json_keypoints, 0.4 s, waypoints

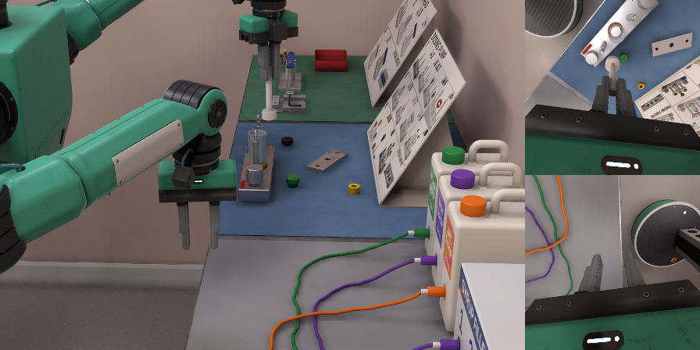R 449 -317 156, 0 1 -100, -100 -9 0, 31. L 535 221 251, 0 0 -100, 82 57 1, 11. Base. Camera 589 -1461 760, -4 92 -40, 100 4 0
{"right": {"points": [448.4, -318.9, 276.2, 473.8, -315.1, 156.3, 423.3, -319.6, 156.2]}, "left": {"points": [534.0, 221.1, 371.4, 547.3, 230.2, 251.5, 521.8, 212.7, 251.3]}, "base": [0.0, 0.0, 0.000]}

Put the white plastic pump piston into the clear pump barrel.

{"right": {"points": [448.7, -318.1, 276.5, 474.1, -314.4, 156.6, 423.6, -318.8, 156.5]}, "left": {"points": [510.8, 262.8, 340.2, 518.8, 269.5, 220.2, 502.2, 258.0, 220.1]}}
